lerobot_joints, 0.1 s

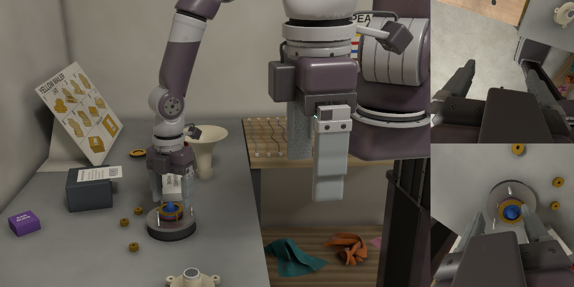R joints -22 47 30 82 1 20 -38, 442 -31 913, 1 1 -100, 85 -52 0, 68. L joints 51 -1 31 95 0 55 -51, 277 461 1195, -1 0 -100, 0 -100 0, 94. Torso joints 844. Base. Camera 416 905 1399, -7 -93 -36, -100 9 -3
{"right_j1.pos": -22.1, "right_j2.pos": 47.1, "right_j3.pos": 29.8, "right_j4.pos": 81.9, "right_j5.pos": 1.4, "right_j6.pos": 20.5, "right_j7.pos": -37.8, "right_grip.pos": 73, "left_j1.pos": 51.4, "left_j2.pos": -1.1, "left_j3.pos": 30.7, "left_j4.pos": 95.4, "left_j5.pos": -0.2, "left_j6.pos": 55.3, "left_j7.pos": -51.3, "left_grip.pos": 100, "t1.pos": 843.8, "forward.pos": 0.0, "left.pos": 0.0, "turn_left.pos": 0.0}

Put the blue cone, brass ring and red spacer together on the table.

{"right_j1.pos": -19.0, "right_j2.pos": 46.4, "right_j3.pos": 30.3, "right_j4.pos": 82.9, "right_j5.pos": 0.3, "right_j6.pos": 19.8, "right_j7.pos": -37.2, "right_grip.pos": 73, "left_j1.pos": 51.5, "left_j2.pos": -1.1, "left_j3.pos": 30.7, "left_j4.pos": 95.3, "left_j5.pos": -0.3, "left_j6.pos": 55.3, "left_j7.pos": -51.3, "left_grip.pos": 100, "t1.pos": 843.7, "forward.pos": 0.0, "left.pos": -0.1, "turn_left.pos": 0.0}
